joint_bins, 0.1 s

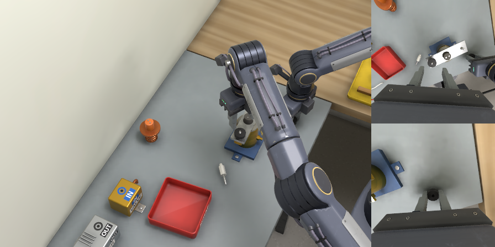R joints 71 27 70 115 -52 64 -130, 373 -332 17, 1 0 -100, -44 -90 -1, 27. L joints -37 69 39 29 -47 104 -168, 490 -184 172, 0 0 -100, -66 -75 0, 46. Torso joints 440. Camera 348 628 1291, 20 -55 -81, -95 -30 -3

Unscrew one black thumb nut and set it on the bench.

128 128 128 128 128 128 128 106 128 128 128 127 128 128 128 107 128
